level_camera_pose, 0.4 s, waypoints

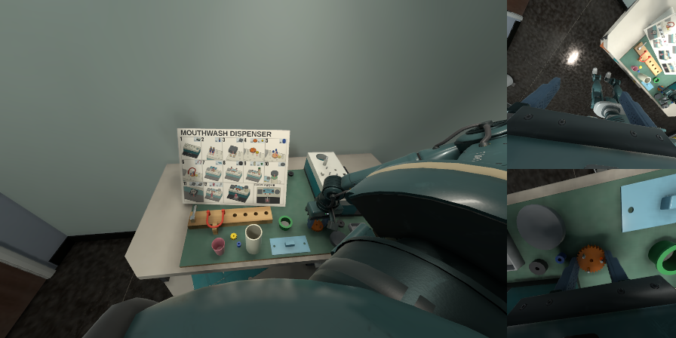R 245 596 344, 0 100 0, -99 0 -13, 47. L -436 1 54, 0 100 0, 82 0 57, 110. Base. Head -35 42. Camera 621, 0 67 74, 100 0 0
R561649336500600500401500487047 L391500264500600500582500557110 B500500500 E500500

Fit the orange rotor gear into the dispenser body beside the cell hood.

R561634336500600500401500487037
